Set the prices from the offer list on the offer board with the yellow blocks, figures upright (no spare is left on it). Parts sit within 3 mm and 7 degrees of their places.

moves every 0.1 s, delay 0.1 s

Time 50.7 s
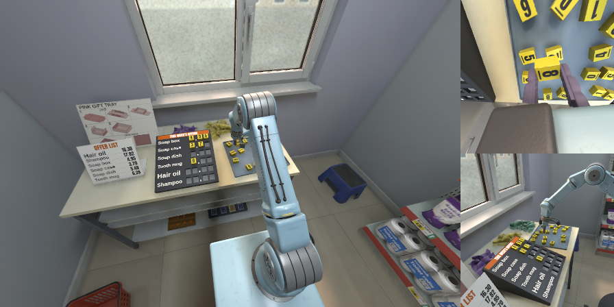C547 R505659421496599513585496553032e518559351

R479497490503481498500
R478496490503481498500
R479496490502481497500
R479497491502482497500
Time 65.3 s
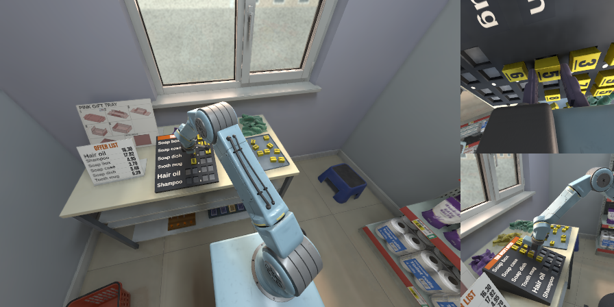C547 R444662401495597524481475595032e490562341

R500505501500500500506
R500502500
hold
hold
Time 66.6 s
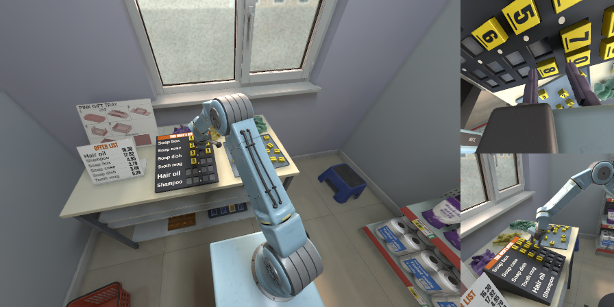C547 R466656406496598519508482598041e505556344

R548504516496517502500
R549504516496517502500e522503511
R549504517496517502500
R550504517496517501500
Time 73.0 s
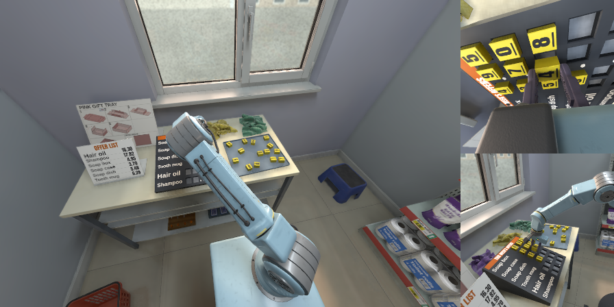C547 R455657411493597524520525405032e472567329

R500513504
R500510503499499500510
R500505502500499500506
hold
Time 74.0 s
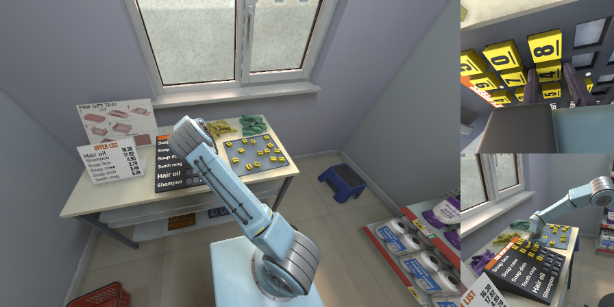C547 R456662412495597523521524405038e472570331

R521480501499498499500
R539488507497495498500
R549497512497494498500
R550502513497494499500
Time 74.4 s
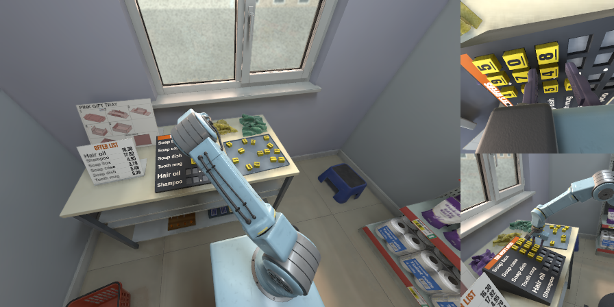C547 R467655414495598521526521406041e480564335

R549504514497494499500
R551505515497494498500
R550506514497494498500
R550506514497494498500
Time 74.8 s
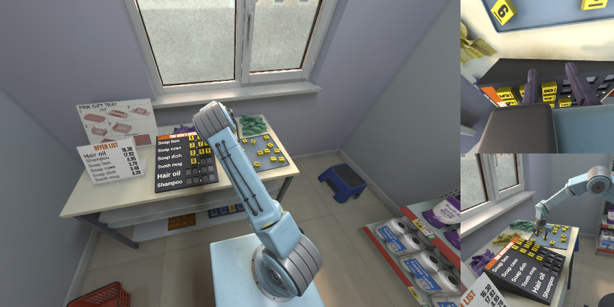C547 R488656420496599516535517408041e493563344

R551506514497494498500
R549506514497494499500
R549506514497494499500
R550505514497494498500
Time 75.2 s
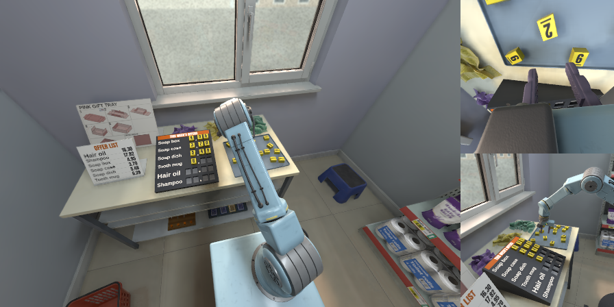C547 R510659427496599512544512411041e507566353

R549506513497494498500
R549506514497494499500
R550506514497494499500
R550506514497494499500
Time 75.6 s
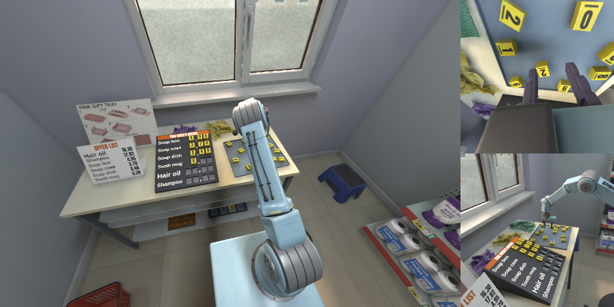C547 R531661433498600507552507415041e521572360

R549507513497494499500
R548508514497494499500
R546512513497493500500
R540516511497494500500
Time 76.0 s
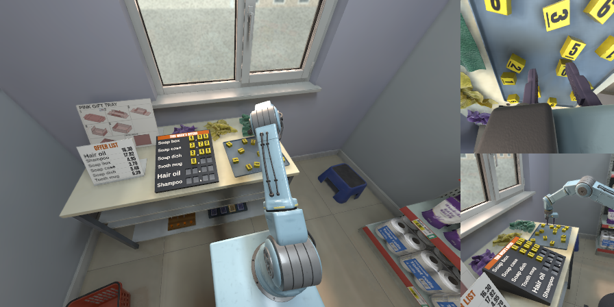C547 R550664438498600503559503419041e532580365

R524518507498497499500
R507516503
R499509500
R500503500
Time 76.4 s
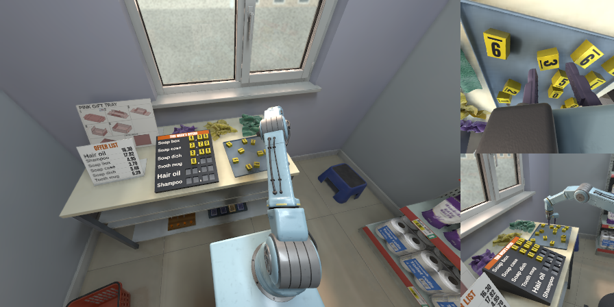C547 R561671441499600500564500423041e541591369

hold
hold
R499506500
R499512500500499501500
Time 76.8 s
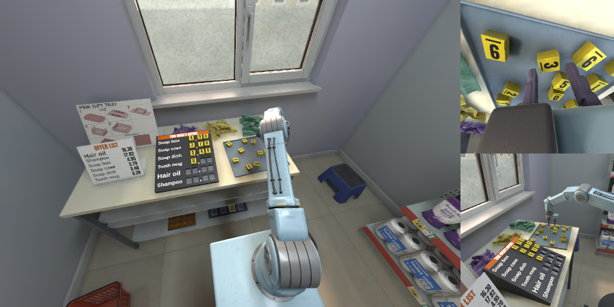C547 R561672442499600500563501423041e541591369

R500513500
R501509500500500500460
R500505500
hold
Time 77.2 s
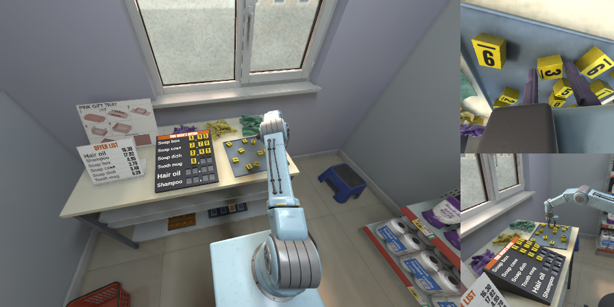C547 R561677441498600500564501423033e541594370

R500500500
hold
hold
hold
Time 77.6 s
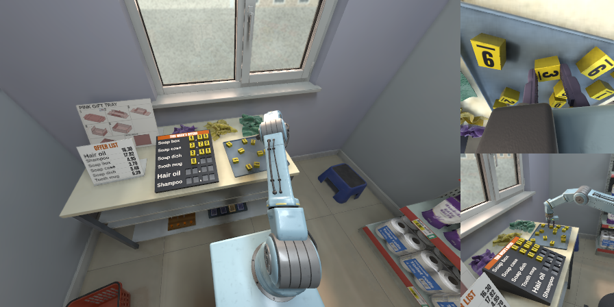C547 R561677441498600500564501423032e541594370

hold
R500487500501496500500
R498475499501491500500
R491474493501486500500
R481483488501483500500
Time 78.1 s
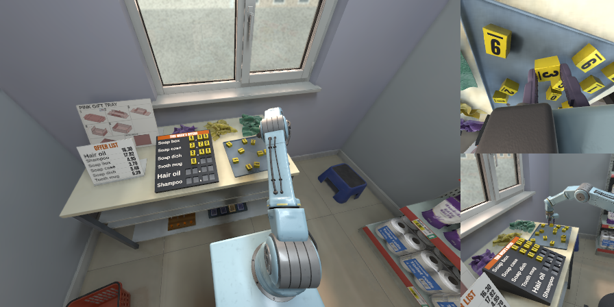C547 R559669440498600501573502431032e540586368

R475490484502481500500
R474494483502480500500
R474496482502480500500
R473496483502481499500e484477488
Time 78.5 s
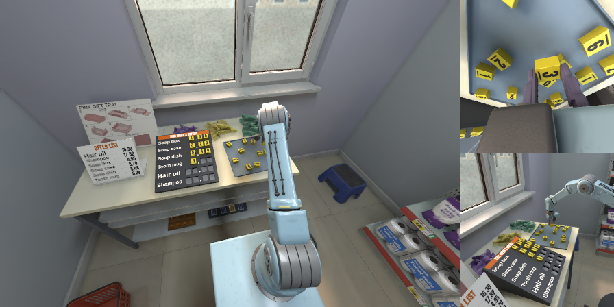C547 R550666434498600503588504452032e536576364

R473497482502481499500
R473498482502481499500
R474498483502480499500
R473498483502481499500
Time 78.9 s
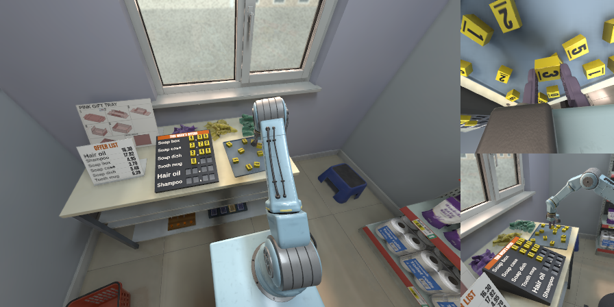C547 R537665425498600507599503484032e529565357

R473498483502481499500
R473498482502481499500
R473498482502481499500
R472498482502480499500
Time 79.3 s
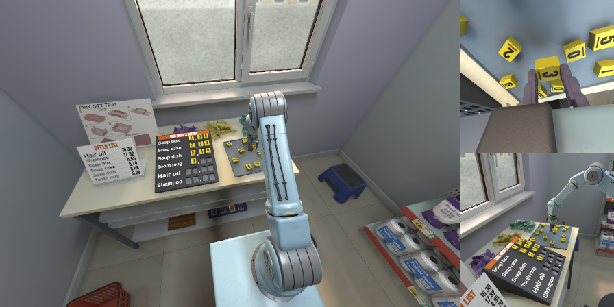C547 R525664417497599510599502512032e526558352

R473498483502480498500
R473498483502481498500
R473498482502481498500
R473498483503481498500
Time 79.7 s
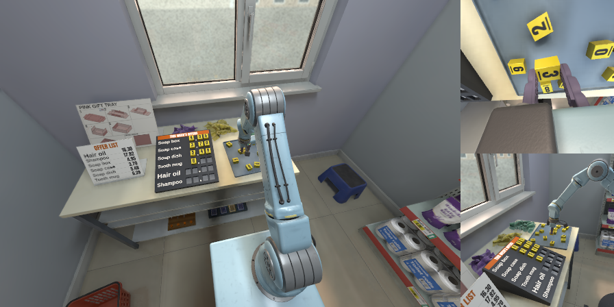C547 R513663410497599512591498541032e522553348

R473498483502481498500
R473498483502481498500
R473498482503481498500
R473498482503481497500
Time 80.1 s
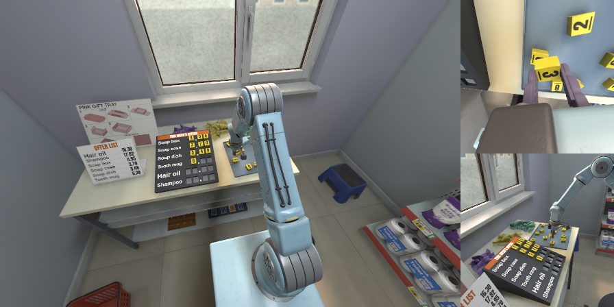C547 R502662402496599515575493565032e517550344

R473498482502481497500
R473498482502481497500
R473498483503481497500
R472498482503481497500
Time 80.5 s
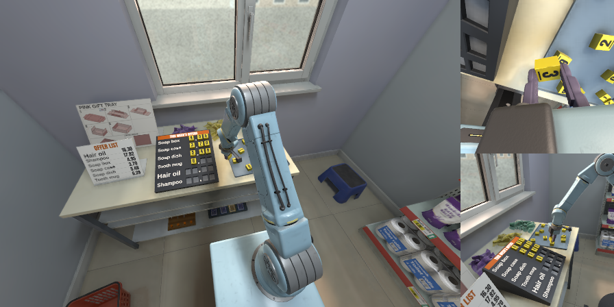C547 R490661394496598518553487584032e511547339

R473498483502481497500
R473499483502481497500
R472499483503481496500
R472499482503481496500
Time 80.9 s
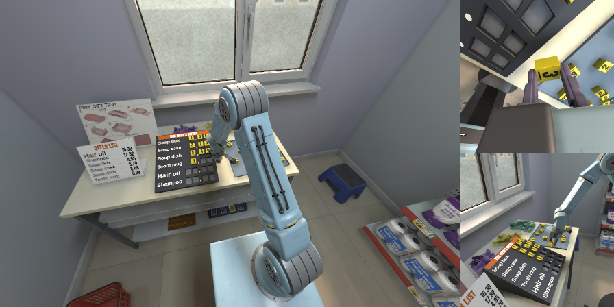C547 R480661388495598520530483594032e507546335

R473499482503481496500
R474501484503481496500
R473505485503481496500
R475509487502482496500
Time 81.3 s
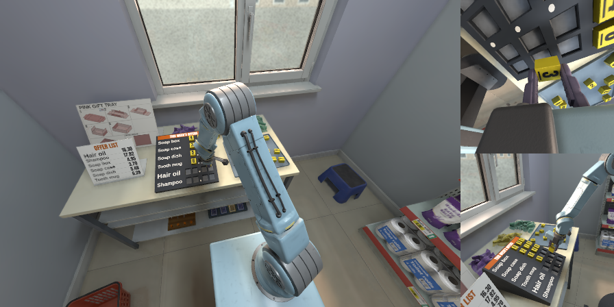C547 R467661379495597523497476597032e497545329

R485512494502485497500
R494513500502490498500
R500509502501495499500
hold
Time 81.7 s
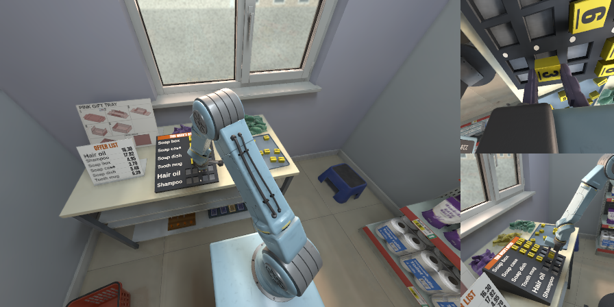C547 R463666378494597525481475595032e492548329

hold
R500500500
R500501500
R500506502500500499500
R499510503
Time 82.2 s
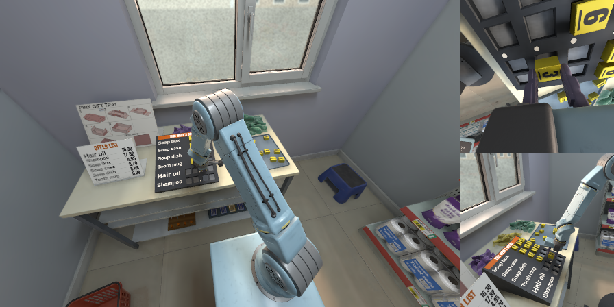C547 R463667378494597525480474595032e492549330

R499511503499500499500
R500509502499500500510
R500506501500500500506
hold
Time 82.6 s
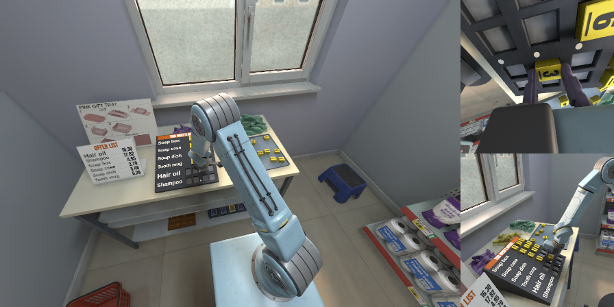C547 R462671379495597524480476595038e490552332

hold
hold
hold
R501489497
R504479496500500500503
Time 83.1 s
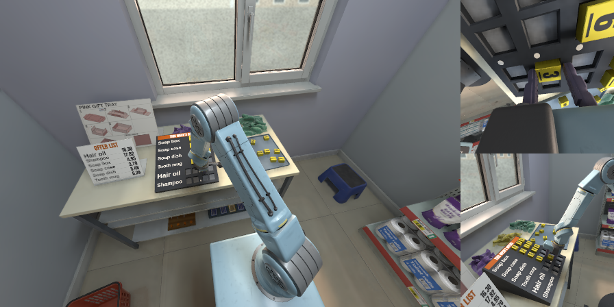C547 R462671379495597524480475595038e490552332

R517478507498502500500
R530486522496505501500
R539493532496506501500
R539497532496505501500
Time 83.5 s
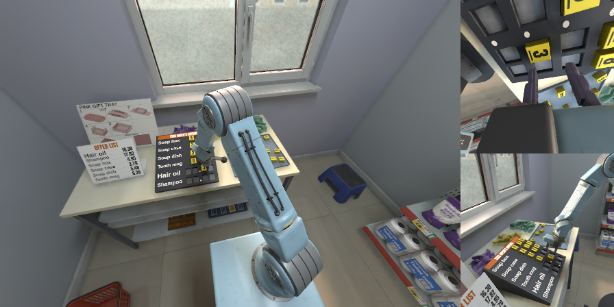C547 R471663384495598521484478596041e503547336

R539500533496505500500
R540502534496506500500e529510521
R539502534496506500500
R539501534496506501500
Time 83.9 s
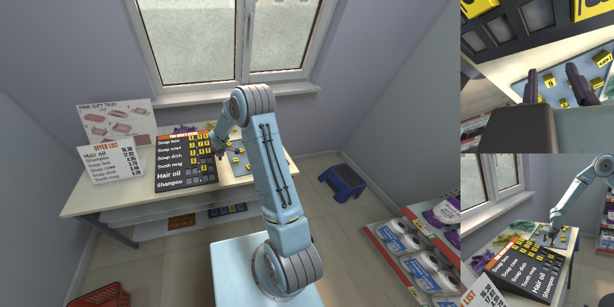C547 R488663399497599516492484598041e517552345

R539502534496506500500
R539502534497506500500
R538501533497506500500
R539501533496506500500
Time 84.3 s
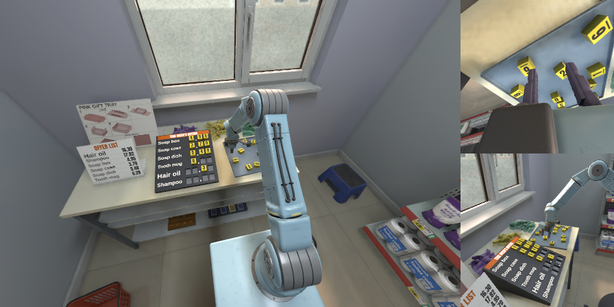C547 R505663414497599511501490599041e529559353

R539502534496506500500
R538502534497506500500
R538502533497506499500
R537504532496505499500
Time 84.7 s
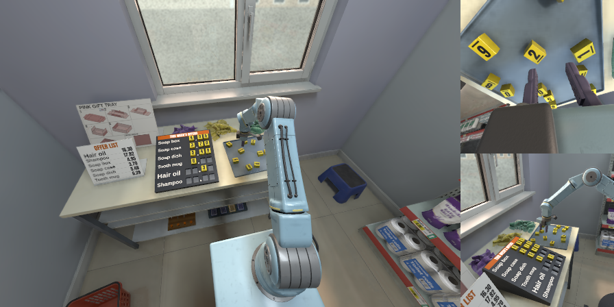C547 R521664429498600505510495599041e538570361

R536509531496505499500
R532513528497505500500
R518515517499504500500
R506515506
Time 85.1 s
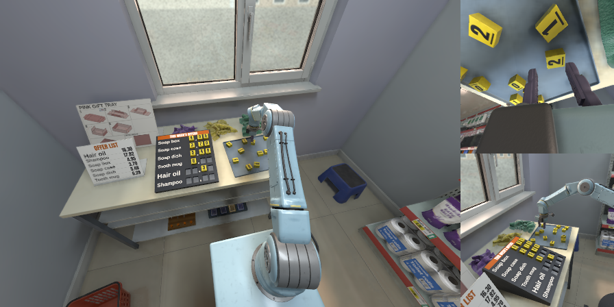C547 R535668441499600500518501598041e543586367

R500509500
hold
hold
hold
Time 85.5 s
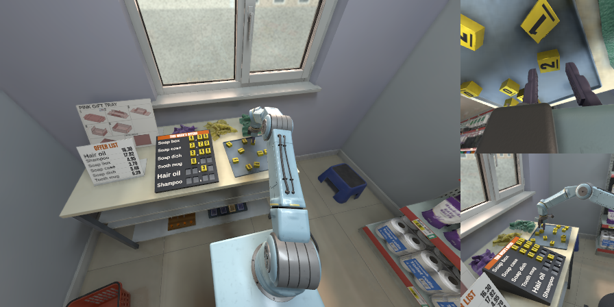C547 R536672442499600500519500598041e543587368

R499506500
R499512500499499500500
R500513500
R500508500500500500460
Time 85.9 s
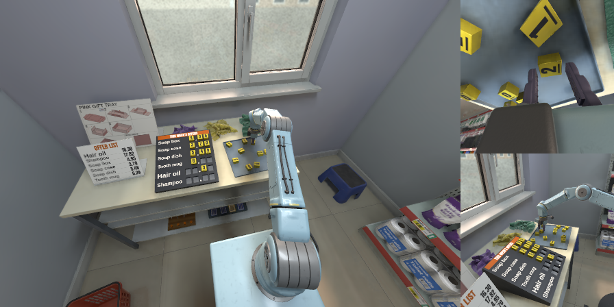C547 R536675441499600499518501598041e543590368

R500504500
hold
hold
R500501500
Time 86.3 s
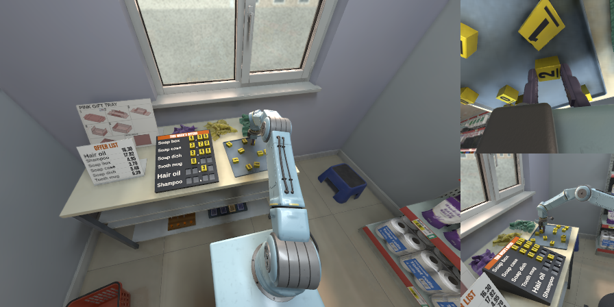C547 R536676442499600500518501598033e542590369

hold
hold
R500487500500504500500
R499475499501509500500
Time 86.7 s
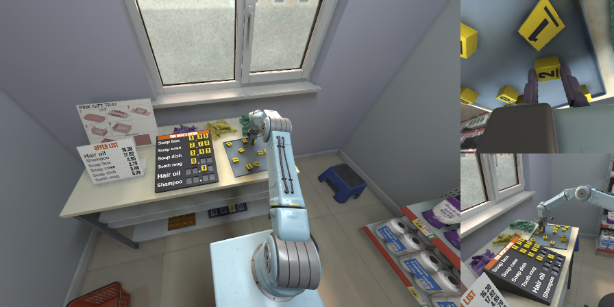C547 R536676441499600499519501598032e542590369

R493474496502514500500
R487484492501517500500
R482490490501519501500
R481492489502519501500
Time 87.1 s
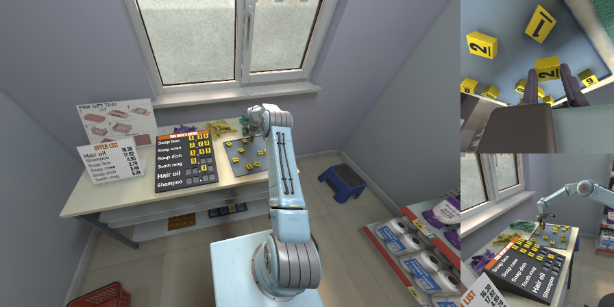C547 R531666439499600502543499590032e539579365

R480494489502519501500
R480495489501519501500
R480495489501519501500
R480495489502519501500
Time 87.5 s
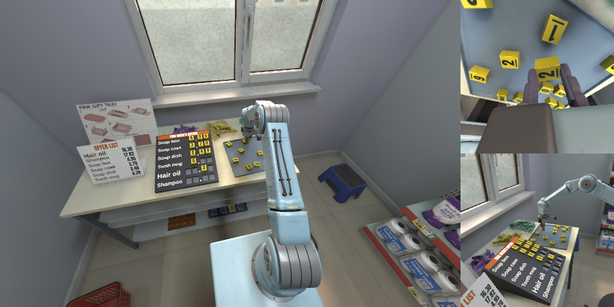C547 R522664434498600504567498574032e532572362

R480496489502518501500
R480497488501519502500
R480497488501519502500
R479496489501519502500
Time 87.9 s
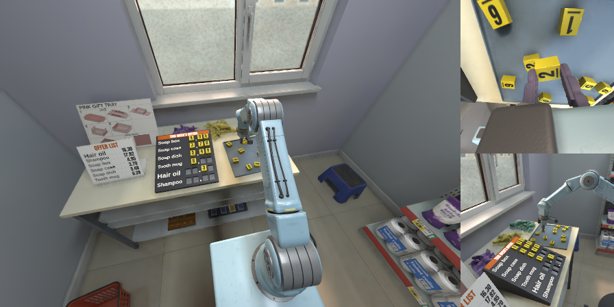C547 R514663428497600507585498552032e525567358

R480496489501519502500
R480497488501519502500
R480497489502518502500
R480497489502519502500
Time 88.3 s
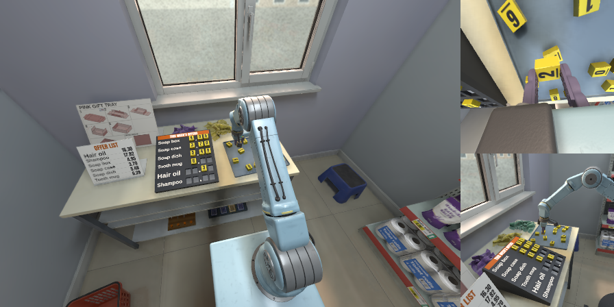C547 R506661424497600509596500529032e519563355

R479496488501519503500
R480497488501519503500
R480497489501519503500
R479496489501519503500
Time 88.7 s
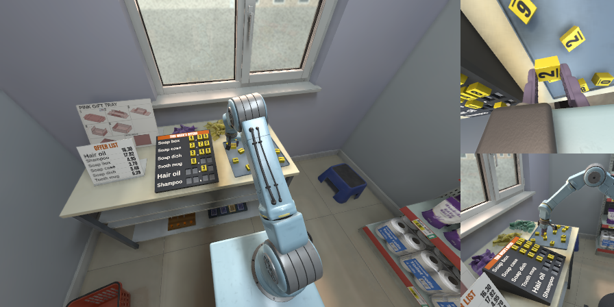C547 R496660418496599512600504497032e510559349

R480496488501519503500
R480497488501518503500
R480497489501518503500
R479497489501519503500
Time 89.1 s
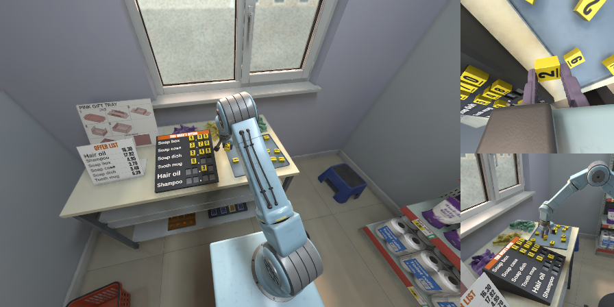C547 R488658413496599515595509469032e502557344

R479497488501519504500
R480497488501519504500
R480497489501519504500
R479497489501518504500
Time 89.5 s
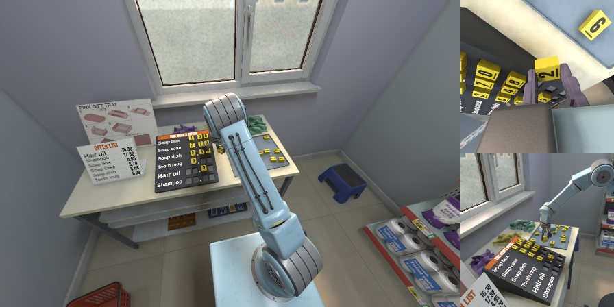C547 R479657408495598518581514444032e494555338

R480497488501518504500
R480497488501519504500
R479497489501519504500
R479498489501518504500
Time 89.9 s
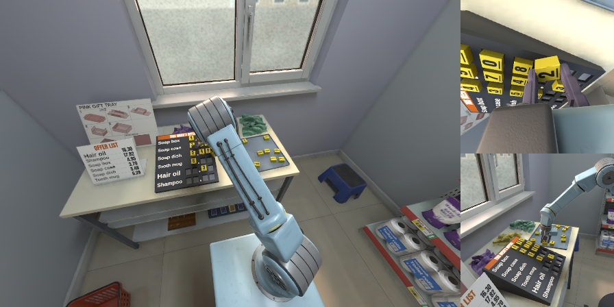C547 R470656403495598520561519423032e486555331

R479499488501518505500
R480500489501518505500
R480503491501519505500
R481507493501518504500
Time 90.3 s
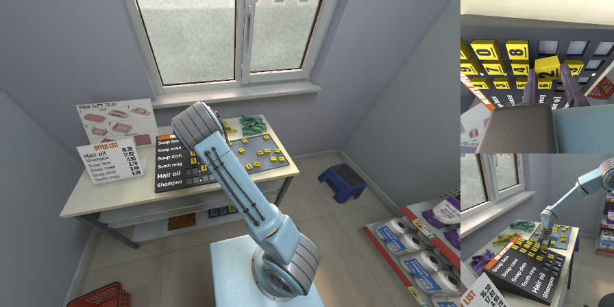C547 R461656399494597523536524410032e478556325

R488511497500514504500
R496512502500510503500
R501509503500506502500
hold
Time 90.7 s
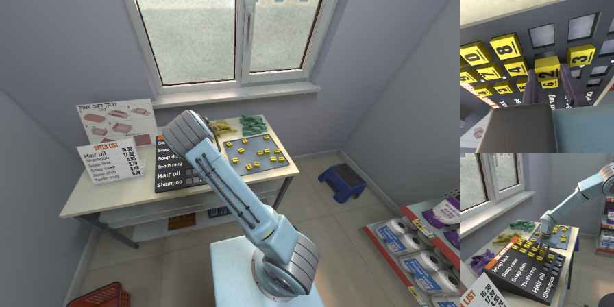C547 R458661398494597524520525405032e474560324

hold
hold
R499506501
R499511503
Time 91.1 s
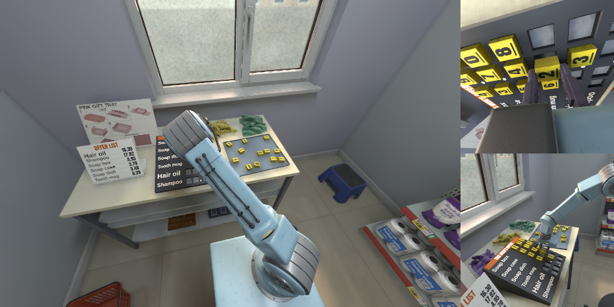C547 R458661398494597524520525405032e474560324

R499513504
R499509503500500500510
R500505502500500500506
hold
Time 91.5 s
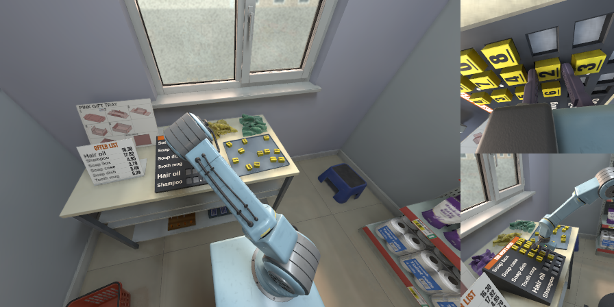C547 R458665400494597524520525405040e473563327

R500500500
hold
hold
hold
R501489498
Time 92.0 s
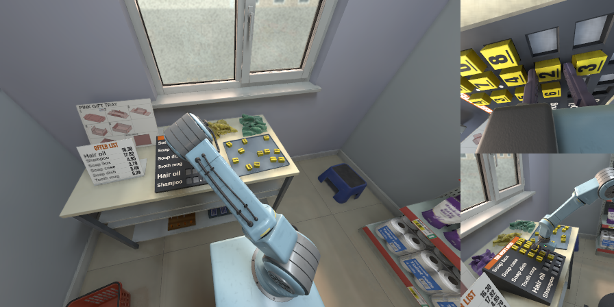C547 R458666400494597524520525405038e473563327

R505478497499499500503
R522479501499493498500
R540488506498487496500
R551496510497484496500
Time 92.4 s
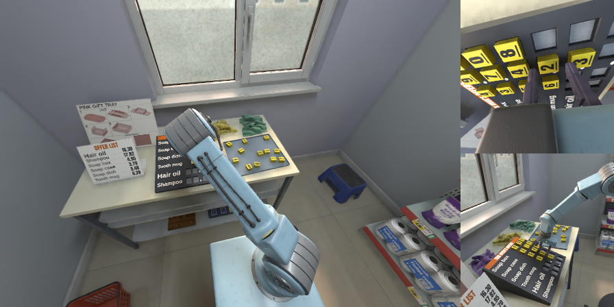C546 R462659399494597523524524406041e477558326

R553500511497483496500
R552503512498483495500
R552503513498483495500
R552504513497483496500
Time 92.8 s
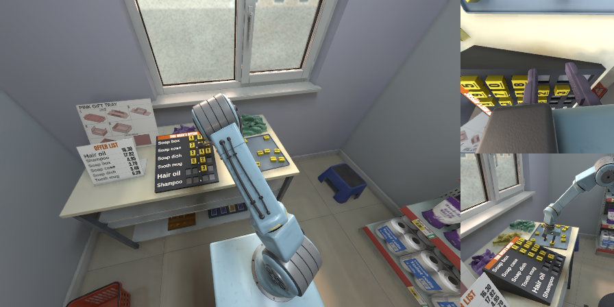C547 R487659405495598518551518416041e496553337

R553504513497484497500
R553504512497483497500
R552504512497483497500
R552505512497483497500
